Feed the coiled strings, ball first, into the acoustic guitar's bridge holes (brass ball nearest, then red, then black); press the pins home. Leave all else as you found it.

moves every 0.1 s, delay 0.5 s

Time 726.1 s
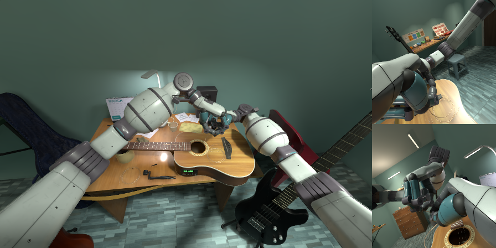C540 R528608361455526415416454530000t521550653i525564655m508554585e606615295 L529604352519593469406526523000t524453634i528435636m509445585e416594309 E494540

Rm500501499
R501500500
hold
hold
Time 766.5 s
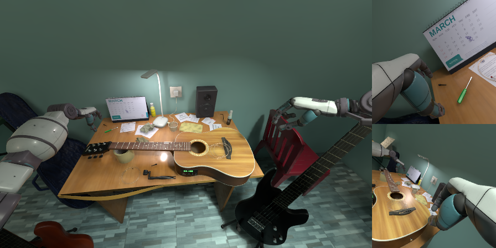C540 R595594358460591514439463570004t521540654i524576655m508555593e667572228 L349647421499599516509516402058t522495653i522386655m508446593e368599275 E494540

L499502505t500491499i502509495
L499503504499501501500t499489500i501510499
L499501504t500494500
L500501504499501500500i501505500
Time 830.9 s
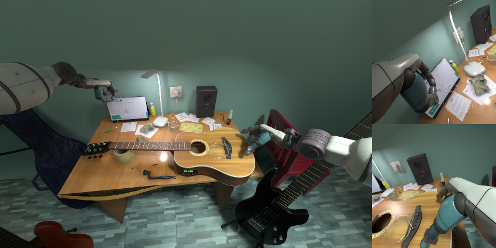C540 R570627363430571511516500599085t521486651i521630653m508554592e668557241 L388604421510599511459515410000t524452633i528434636m509444580e354543281 E494540

L505440498500496498500e504474500
L506439498501496498500e504473499
L505442497500496499500e505477499
L505439497501496498500e506474500
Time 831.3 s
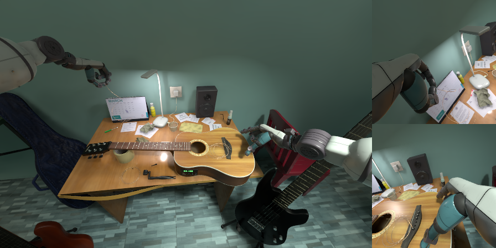C540 R570627364430571511516500599085t521486651i521630653m508554592e668557241 L388577421514598513467517407000t524452633i528434636m509444580e352533279 E494540

L505442496500496498500e508475502
L507445494501496498500e506475499
L511449489501497499500e503478495
L509466489500498499500e501485494
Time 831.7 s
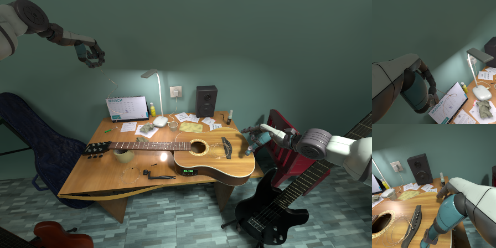C540 R570627363430571511516500599085t521486651i521630653m508554592e668557241 L390553420515598515473519405000t524452633i528434636m509444580e353522278 E494540

L504484494
L500499499500499500500
hold
L499500501
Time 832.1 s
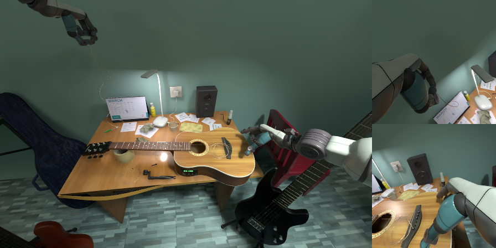C540 R570627364430571511516500599085t521486651i521630653m508554592e668557241 L392529419517597517479520404000t524452633i528434636m509444580e356512278 E494540

hold
hold
L501499499
hold
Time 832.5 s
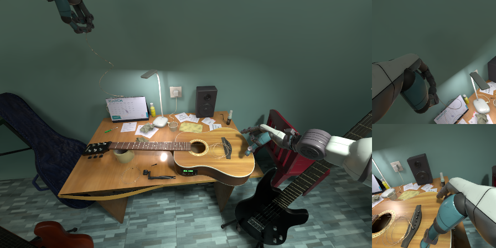C540 R570627364430571511516500599085t521486651i521630653m508554592e668557242 L395520416518597517481521404000t524452633i528434636m509444580e356508277 E494540

L500499500
hold
hold
hold
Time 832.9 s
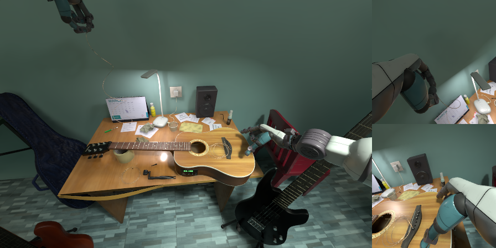C540 R570627364430571511516500599085t521486651i521630653m508554592e668557241 L395520416517597518482521404000t524452633i528434636m509444580e356508276 E494540

hold
hold
hold
hold
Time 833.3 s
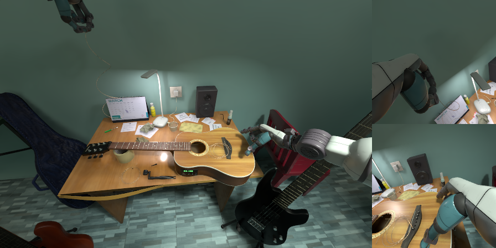C540 R570627364430571511516500599085t521486651i521630653m508554592e668557241 L395520416517597518482521404000t524452633i528434636m509444580e356508276 E494540

hold
hold
hold
hold
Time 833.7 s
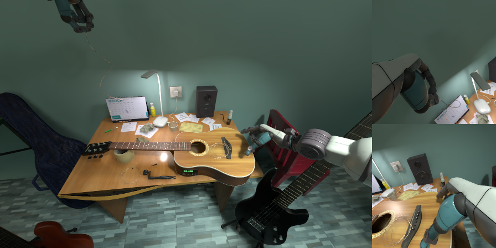C540 R570627364430571511516500599085t521486651i521630653m508554592e668557241 L395520416517597518482521404000t524452633i528434636m509444580e356508276 E494540

hold
hold
hold
hold
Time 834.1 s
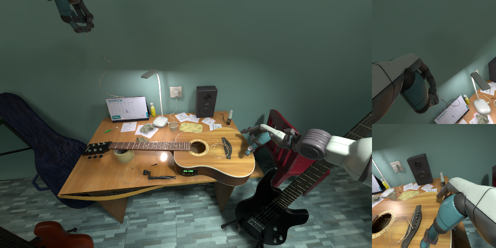C540 R570627364430571511516500599085t521486651i521630653m508554592e668557241 L395520416517597518482521404000t524452633i528434636m509444580e356508276 E494540

hold
hold
hold
hold
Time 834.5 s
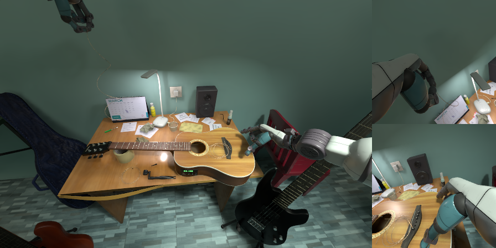C540 R570627364430571511516500599085t521486651i521630653m508554592e668557241 L395520416517597518482521404000t524452633i528434636m509444580e356508276 E494540

hold
hold
hold
hold
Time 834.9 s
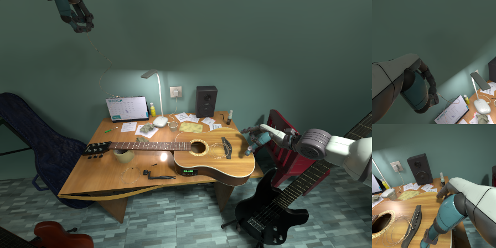C540 R570627364430571511516500599085t521486651i521630653m508554592e668557241 L395520416517597518482521404000t524452633i528434636m509444580e356508276 E494540

hold
hold
hold
hold
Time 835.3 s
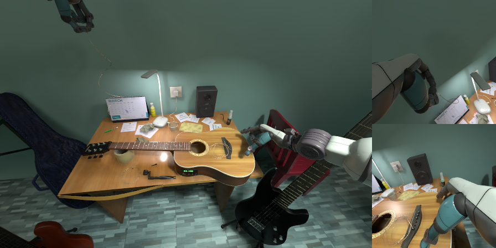C540 R570627364430571511516500599085t521486651i521630653m508554592e668557241 L395520416517597518482521404000t524452633i528434636m509444580e356508276 E494540

hold
hold
hold
hold
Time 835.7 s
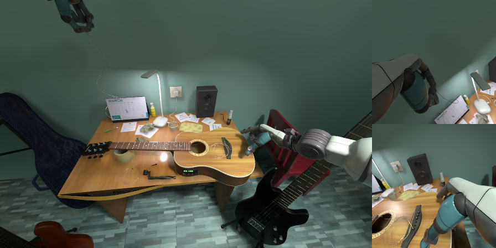C540 R570627364430571511516500599085t521486651i521630653m508554592e668557241 L395520416517597518482521404000t524452633i528434636m509444580e356508276 E494540

hold
hold
hold
hold
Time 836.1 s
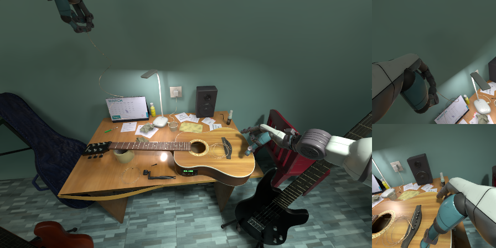C540 R570627364430571511516500599085t521486651i521630653m508554592e668557241 L395520416517597518482521404000t524452633i528434636m509444580e356508276 E494540

hold
Rt500504501i500499500 L509491487
Rt500508502i500496501 L518483473
Rt500511502i500493502 L526482460e485490474
